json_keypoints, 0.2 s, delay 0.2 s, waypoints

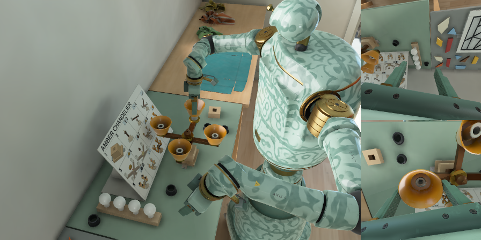R 373 -198 213, 0 0 -100, 19 98 0, 92. L 481 365 325, 35 -33 -88, 68 73 -1, 62. Base. Camera 556 850 1047, -8 -75 -66, -99 13 -3
{"right": {"points": [373.2, -198.6, 333.1, 362.8, -253.0, 212.8, 383.8, -143.2, 213.3]}, "left": {"points": [438.7, 404.8, 430.1, 508.5, 395.7, 324.5, 452.6, 335.0, 325.0]}, "base": [0.0, 0.0, 0.000]}

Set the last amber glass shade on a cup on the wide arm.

{"right": {"points": [371.8, -197.6, 322.5, 363.5, -247.7, 202.4, 382.1, -147.6, 202.5]}, "base": [0.0, 0.1, 0.000]}
